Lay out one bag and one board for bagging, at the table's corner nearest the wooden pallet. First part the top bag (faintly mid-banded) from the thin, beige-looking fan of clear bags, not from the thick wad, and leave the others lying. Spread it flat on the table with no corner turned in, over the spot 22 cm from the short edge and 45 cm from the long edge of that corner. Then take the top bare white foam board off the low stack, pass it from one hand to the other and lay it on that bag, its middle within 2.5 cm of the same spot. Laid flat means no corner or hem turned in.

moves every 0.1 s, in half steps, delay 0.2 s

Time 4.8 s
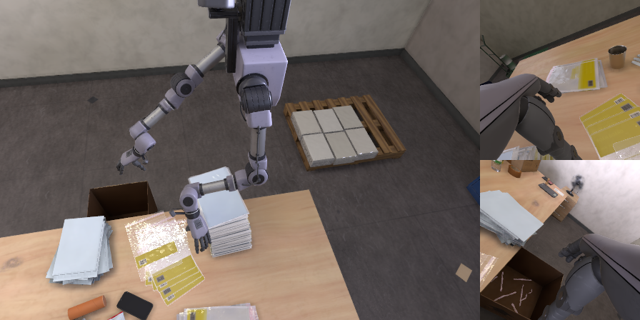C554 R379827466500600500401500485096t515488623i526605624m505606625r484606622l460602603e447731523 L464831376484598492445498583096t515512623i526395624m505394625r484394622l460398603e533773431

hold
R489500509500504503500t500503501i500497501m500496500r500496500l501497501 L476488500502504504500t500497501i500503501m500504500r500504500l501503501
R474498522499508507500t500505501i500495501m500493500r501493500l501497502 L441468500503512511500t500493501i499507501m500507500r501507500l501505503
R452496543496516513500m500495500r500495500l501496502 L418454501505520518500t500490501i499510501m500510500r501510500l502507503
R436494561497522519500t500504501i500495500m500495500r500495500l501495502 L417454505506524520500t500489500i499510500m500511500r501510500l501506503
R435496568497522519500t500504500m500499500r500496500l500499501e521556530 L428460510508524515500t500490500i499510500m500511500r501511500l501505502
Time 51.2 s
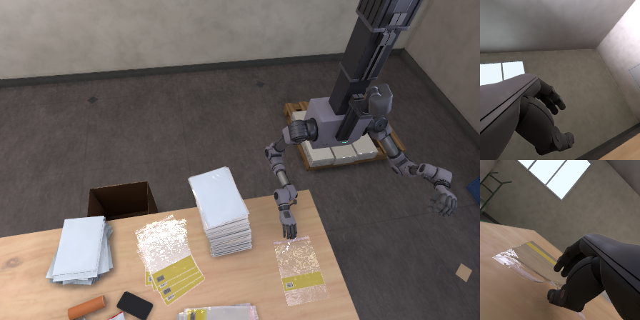C554 R592888408510578438517437424030t515524624i522570626m505569625r487569622l467570609e574870536 L734789396449545426503586550040t515481624i523426626m505425625r487425622l466425609e761848499

R499418504t500495500i500505500m500505500r500505500l499505500
R501402493497500500500t500492500i501508500m500508500r499508500l498508500
R503394479494498497500t500489500i501510500m500510500r499510500l498510500
R504396469493498496500t500489500i501510500m500510500r499510500
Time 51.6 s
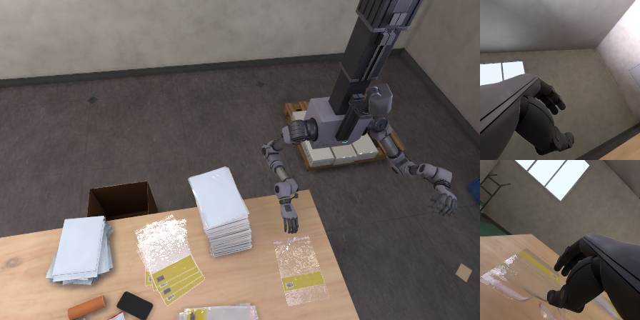C554 R592871409510577437517437425039t515520624i523574626m505574625r487574622l466575610e569869534 L734789396449545426503586550040t515481624i523426626m505425625r487425622l466425609e761848499

R504398460493498496500m500507500l499505500
R507400454494498495500l499504500
R506402452494498495500
R506404452494496495500
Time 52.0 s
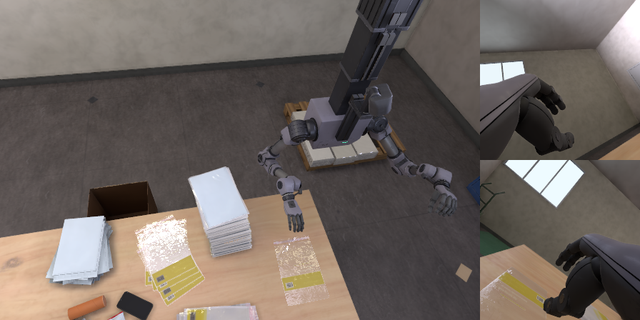C554 R593849401513574434516433428059t515510624i524584626m505584625r486584622l464584610e562870517 L734789396449545426503586550040t515481624i523426626m505425625r487425622l466425609e761848499

R506402452495496493500
R507402454497496494500
R507398457496496496500
R504398457497496497500
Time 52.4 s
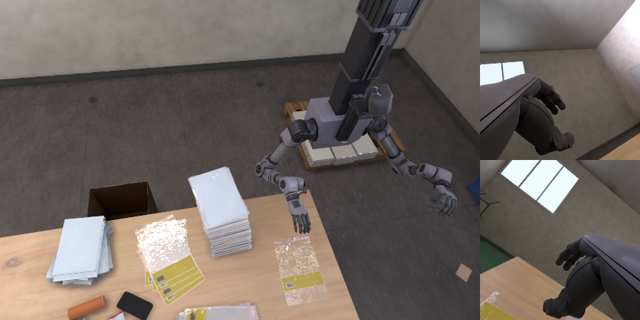C554 R595827391519571432515430430060t515509624i524584626m505584625r486584622l464585610e559867493 L734789396449545426503586550040t515481624i523426626m505425625r487425622l466425609e761849499

R494400456499498501500
R478404453502502507500
R457420449509510514500
R436436449516516518500
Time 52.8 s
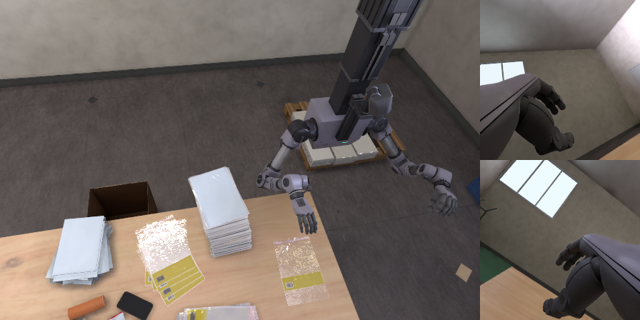C554 R594806381519571432517430431060t515509624i524584626m505584625r486584622l464585610e558857469 L734789396449545426503586550040t515481624i523426626m505425625r487425622l466425609e761849499

R420456451519520520500
R410470456521522522500
R405476459523522519500
R404478460523522516500
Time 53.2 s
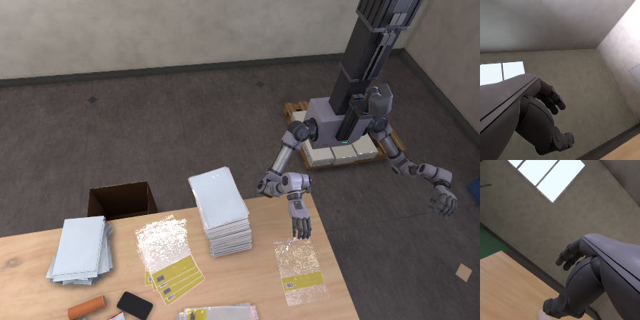C554 R577796371499581442516443420060t515509624i524584626m505584625r486584622l464585610e557843452 L734789396449545426503586550040t515481624i523426626m505425625r487425622l466425609e761849499

R402480459522518515500
R399482459519516512500
R399482459517514511500
R398482460514512508500
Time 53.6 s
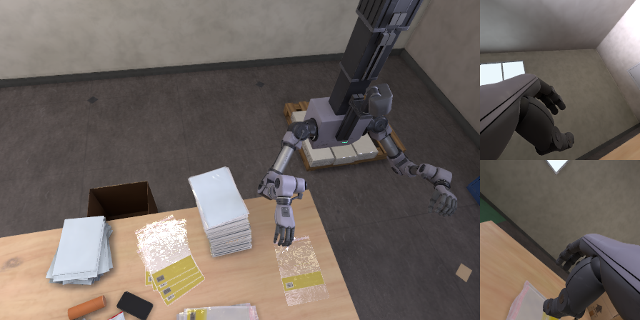C554 R555792363484589457510458410060t515509624i524584626m505584625r486584622l464585610e555829444 L734789396449545426503586550040t515481624i523426626m505425625r487425622l466425609e761848499

R399480462510508507500
R397482465507506507500
R397484467506506505500
R400486470502508504500
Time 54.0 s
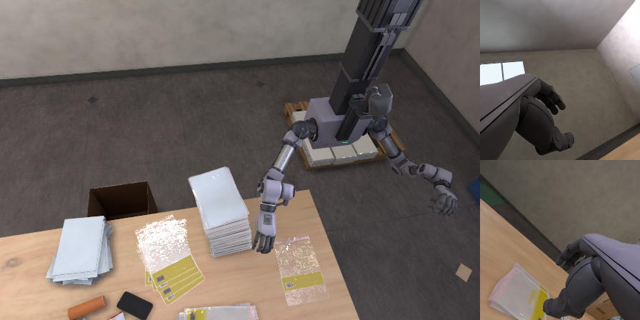C554 R533788355478592467506468406060t515509624i524584626m505584625r486584622l464585610e553816439 L734789396449545426503586550040t515481624i523426626m505425625r487425622l466425609e761848499

R401486469500508506500
R410488471500508508500
R441492481
R480500492
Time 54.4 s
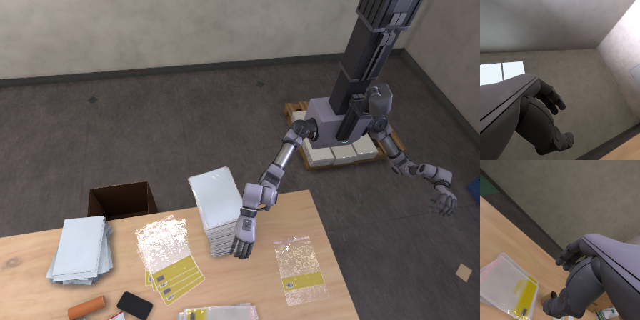C554 R512784349474592471502470405060t515509624i524584626m505584625r486584622l464585610e552802436 L734789396449545426503586550040t515481624i523426626m505425625r487425622l466425609e761848499

hold
R501502499
hold
B499497500
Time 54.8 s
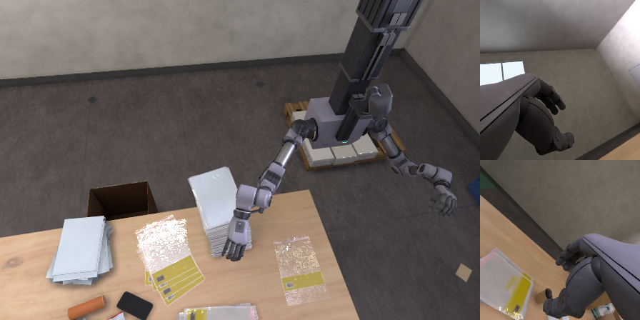C554 R510784348472592470502470405060t515509624i524584626m505584625r486584622l464585610e552801435 L734789396449545426503586550040t515481624i523426626m505425625r487425622l466425609e761848499

B498491500
B497485500
B495479500
B494473499
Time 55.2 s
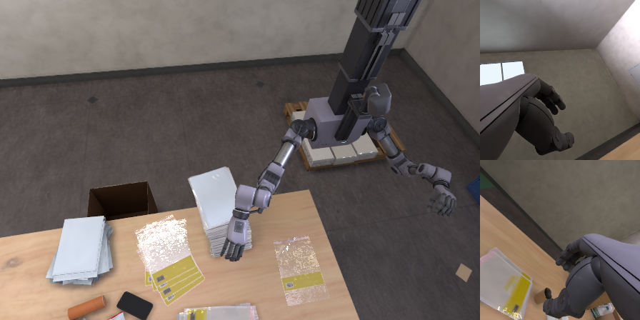C554 R507784348472591470501470405060t515509624i524584626m505584625r486584622l464585610e549801436 L731789396449545426503586550040t515481624i523426626m505425625r487425622l466425609e757848499

B493467499
B492463500
B490458500
B489453499
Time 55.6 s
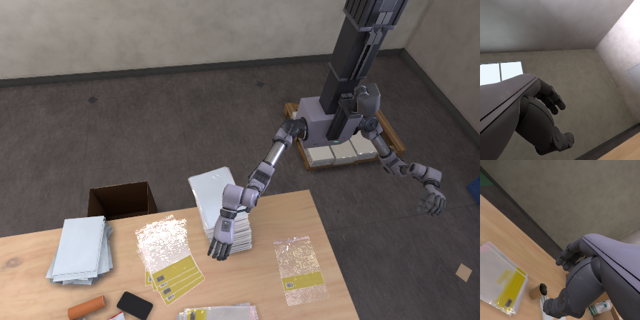C554 R492784348472591470501469405060t515509624i524584626m505584625r486584622l464585610e535801436 L717789396449545426503586550040t515481624i523426626m505425625r487425622l466425609e743848500

B488448499
B487443499
B487439499
B486436499
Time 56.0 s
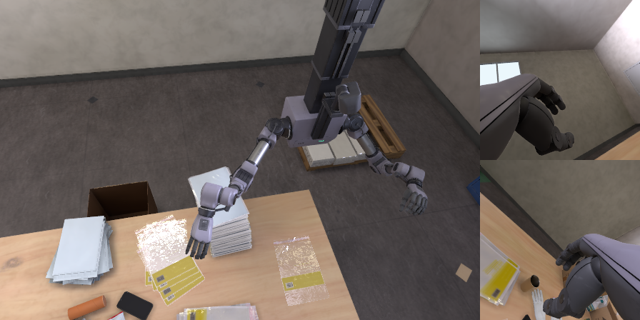C554 R470784350472591470501469405060t515509624i524584626m505584625r486584622l464585610e512801438 L694789397449545427503586550040t515481624i523426626m505425625r487425622l466425609e721848500

B485434499
B484431499
B484429499
B484429499
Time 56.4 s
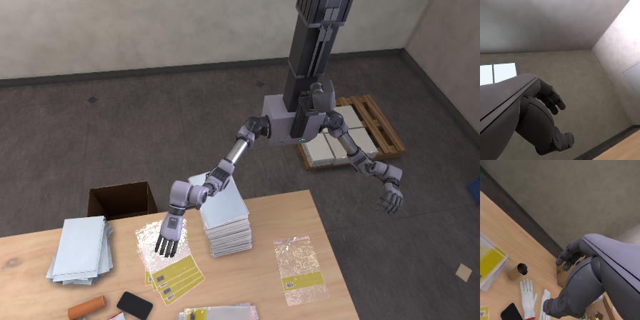C554 R440784352472591471501470405060t515509624i524584626m505584625r486584622l464585610e483801439 L664789398449545427503586550040t515481624i523426626m505425625r487425622l466425609e692848501

B484429499
B484428499
B484428499
B484428499
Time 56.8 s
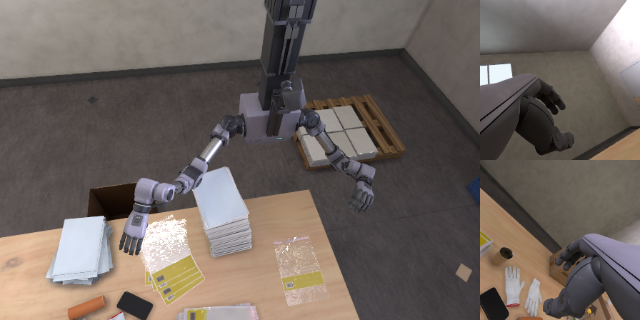C554 R408784354472591471501469405060t515509624i524584626m505584625r486584622l464585610e451801441 L632789399448545427504586550040t515481624i523426626m505425625r487425622l466425609e660848502

B485431499
B485431499
B485435499
B485436499
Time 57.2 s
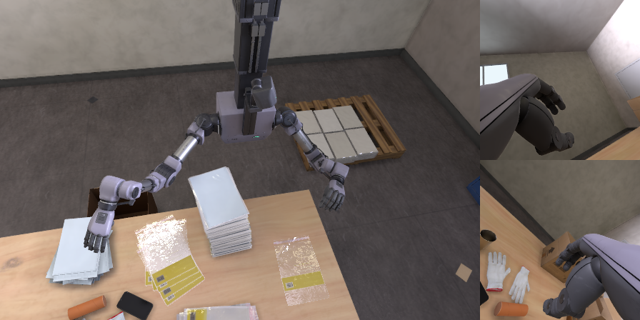C554 R376784355472591471500469405060t515509624i524584626m505584625r486584622l464585610e419801443 L600789401448545427504586550040t515481624i523426626m505425625r487425622l466425609e629848503

B486439499
B487444499
B489449500
B490453500
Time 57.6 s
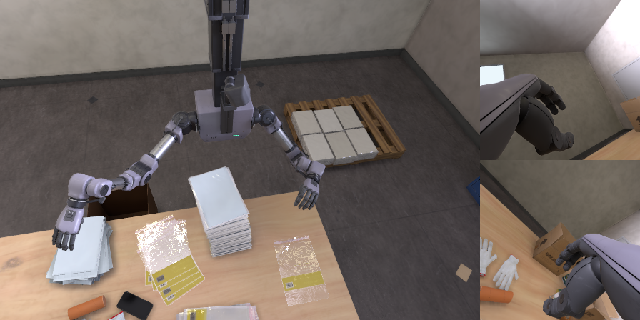C554 R348784357472591471500469405060t515509624i524584626m505584625r486584622l464585610e392801444 L573789402448545427504586550040t515481624i523426626m505425625r487425622l466425609e601848505

B490456500
B491461499
B493467499
B494474499
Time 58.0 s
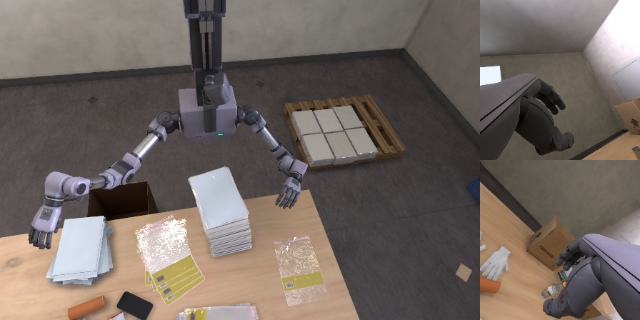C554 R328784359472591471500470405060t515509624i524584626m505584625r486584622l464585610e373801446 L553789403448545427504586550040t515481624i523426626m505425625r487425622l466425609e582848506

B495479500
B497485500
B498491500
hold
